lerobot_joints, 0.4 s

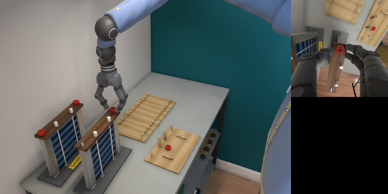R joints 109 25 -124 96 -63 14 -33, 811 -131 283, 0 0 -100, -98 -22 0, 35, tips 0 -29 177, 15 28 178, -15 28 178. Torso joints 866. Base. Camera 217 637 907, 41 -75 -52, -88 -47 -2
{"j1.pos": 109.2, "j2.pos": 24.8, "j3.pos": -124.2, "j4.pos": 96.1, "j5.pos": -62.8, "j6.pos": 14.3, "j7.pos": -33.1, "grip.pos": 23, "thumb_x.pos": 0.0, "thumb_y.pos": -29.1, "thumb_z.pos": 176.8, "index_x.pos": 15.2, "index_y.pos": 28.0, "index_z.pos": 177.8, "middle_x.pos": -15.2, "middle_y.pos": 28.3, "middle_z.pos": 177.9, "t1.pos": 865.9, "forward.pos": 0.0, "left.pos": 0.0, "turn_left.pos": 0.0}

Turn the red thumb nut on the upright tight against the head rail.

{"j1.pos": 113.0, "j2.pos": 22.5, "j3.pos": -130.6, "j4.pos": 97.5, "j5.pos": -56.4, "j6.pos": 16.5, "j7.pos": -77.8, "grip.pos": 23, "thumb_x.pos": 0.0, "thumb_y.pos": -29.0, "thumb_z.pos": 176.7, "index_x.pos": 15.2, "index_y.pos": 28.1, "index_z.pos": 177.8, "middle_x.pos": -15.2, "middle_y.pos": 28.1, "middle_z.pos": 177.8, "t1.pos": 865.5, "forward.pos": 0.0, "left.pos": 0.0, "turn_left.pos": 0.0}
